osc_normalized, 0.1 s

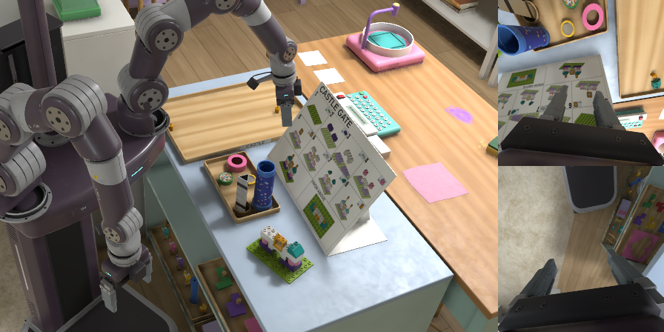R 323 -133 148, 0 0 -100, 0 100 0, 94. L 265 550 214, 14 10 -98, -60 80 -1, 49. Base. Camera 985 -687 1325, -41 61 -68, 79 61 7

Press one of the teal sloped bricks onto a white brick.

[0.000, 0.000, 0.000, 0.000, 0.000, 0.000, -1.00, -0.092, 0.110, -0.013, 0.015, -0.014, 0.078, -0.03, 0.000, 0.000, 0.000]
